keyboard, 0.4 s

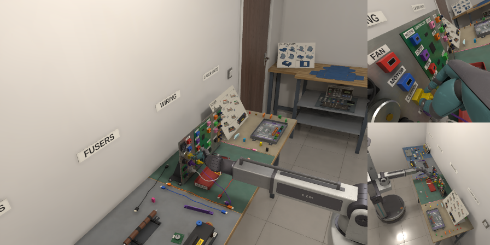R -1 943 1341, -80 43 42, 49 5 87, 0, tips 15 33 123, 16 58 121, 7 33 70, -8 29 64, -17 31 56. Base. Camera 1964, -3 47 88, 100 6 0

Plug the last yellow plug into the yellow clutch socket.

> f1 w1 i1 q1 j1
